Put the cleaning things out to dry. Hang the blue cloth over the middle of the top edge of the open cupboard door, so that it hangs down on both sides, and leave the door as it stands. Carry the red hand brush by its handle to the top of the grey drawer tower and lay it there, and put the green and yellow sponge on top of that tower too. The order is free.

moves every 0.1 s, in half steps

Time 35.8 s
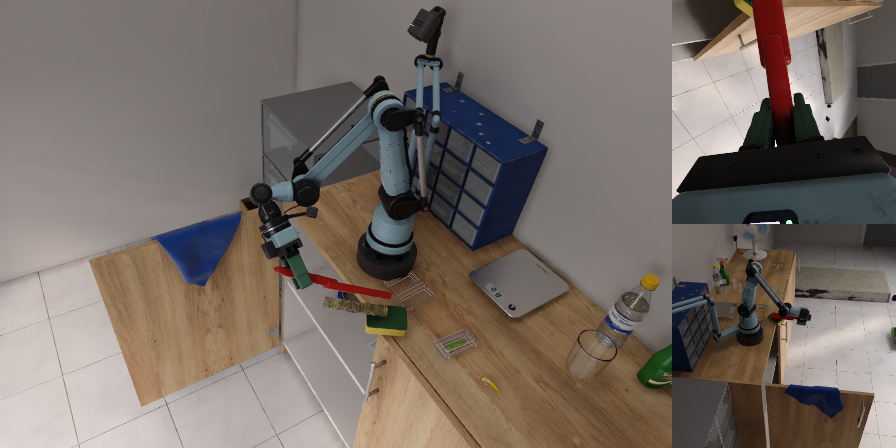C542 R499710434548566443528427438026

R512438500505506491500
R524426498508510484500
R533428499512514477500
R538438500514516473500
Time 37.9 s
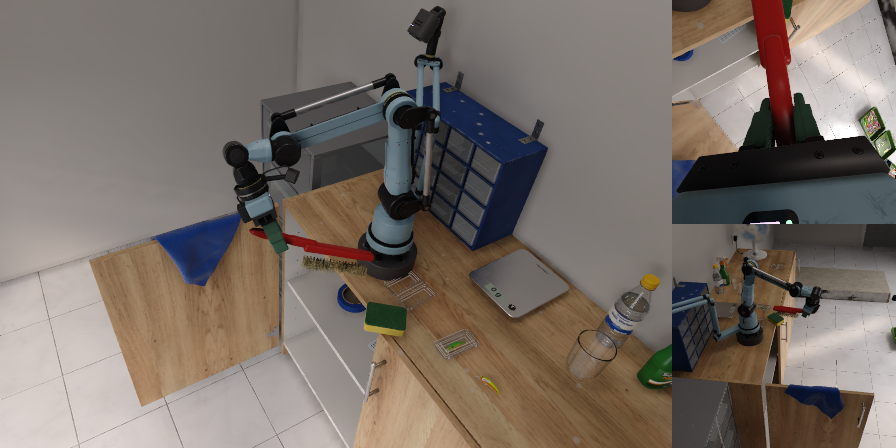C542 R483692445542588476517466408026

R415514559532484520500
R422512574531482519500
R429510593530478516500
R447508610526476511500
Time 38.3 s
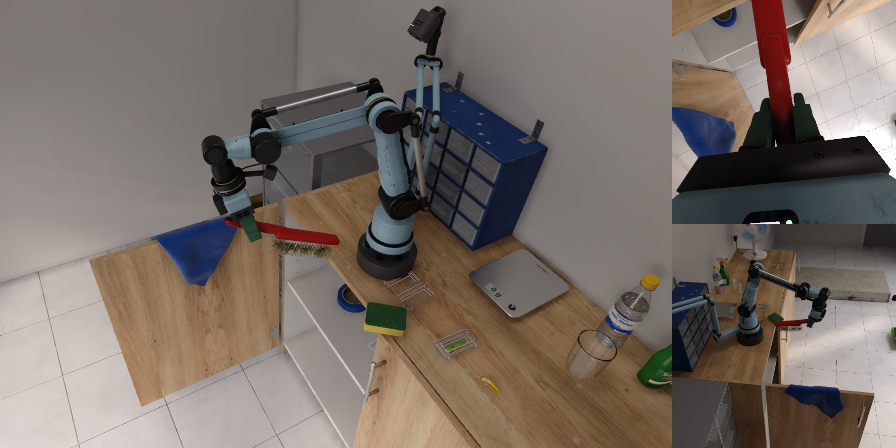C542 R467695458531595499532489406026

R463504623522476506500
R481502627515476502500
R495500628513476498500
R508498626510478495500
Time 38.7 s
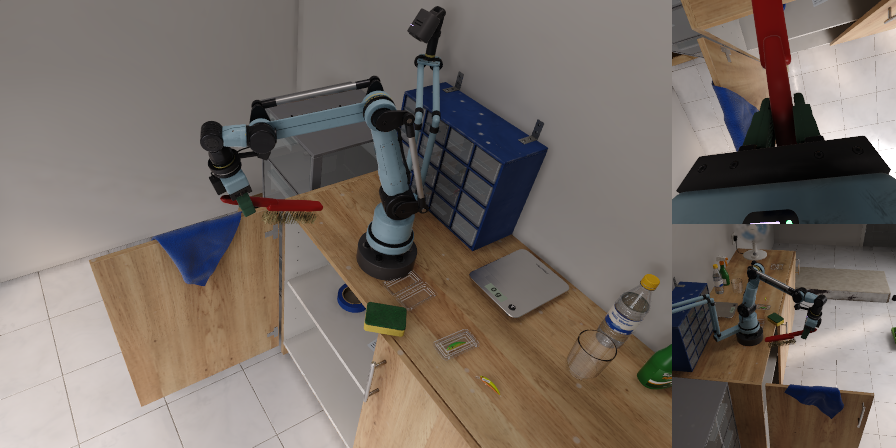C542 R462696479526595514546500411026

R514496628509478494500
R518496628507478492500
R518496628505478491500
R517496625506478490500
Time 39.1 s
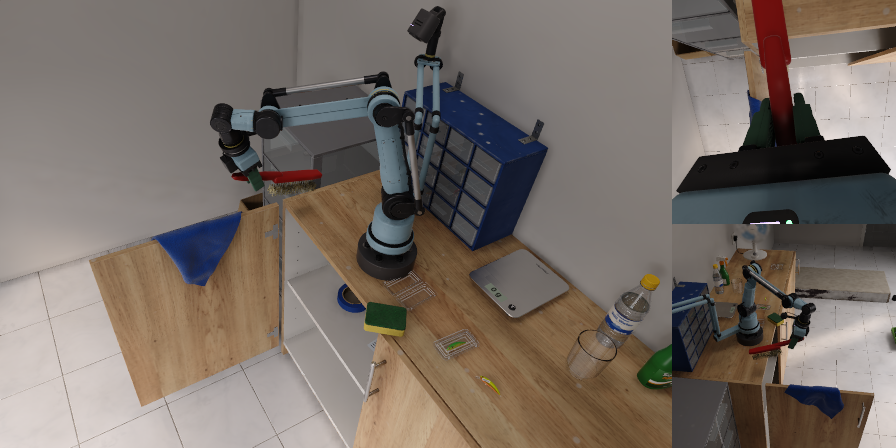C542 R464696507527594523561502421026

R516496627508478491500
R516496627507478492500
R517496625507478492500
R518496628507478492500
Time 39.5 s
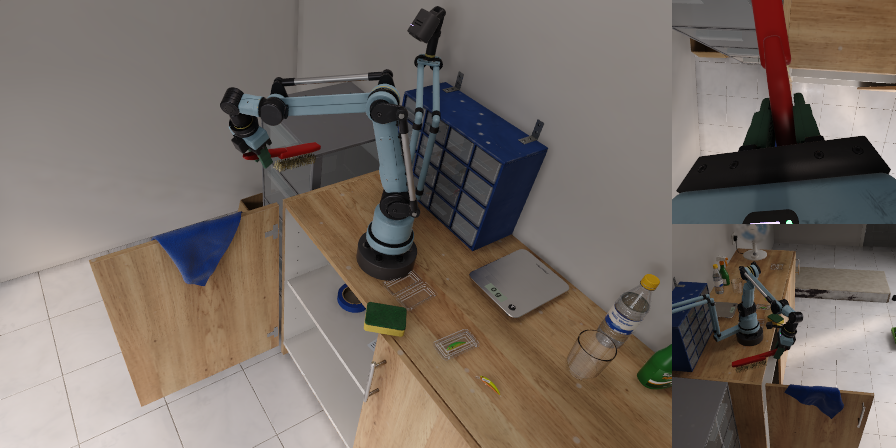C542 R467695528527592529571501429026

R521496627508478491500
R524498627507480492500
R527498624509482494500
R530498624509486494500
